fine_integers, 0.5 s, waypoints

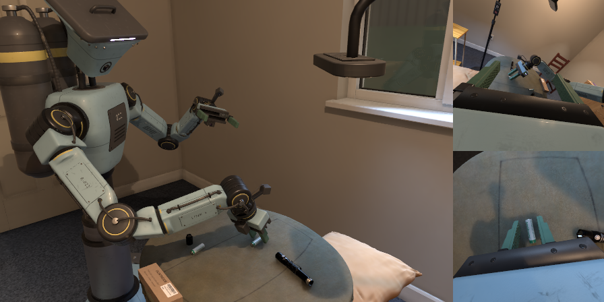R 573 -174 20, 28 42 -87, 83 -56 0, 34. L 430 111 297, 46 -88 -7, -83 -46 32, 110. Camera 609 -1131 610, -12 94 -32, 99 12 -3
57262,-17358,2029,-24898,-13160,-6661,3449,43036,11128,29695,16831,-6787,12887,11000

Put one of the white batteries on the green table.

57259,-17345,1936,-24907,-13154,-6681,49,43031,11126,29689,16831,-6788,12886,11000
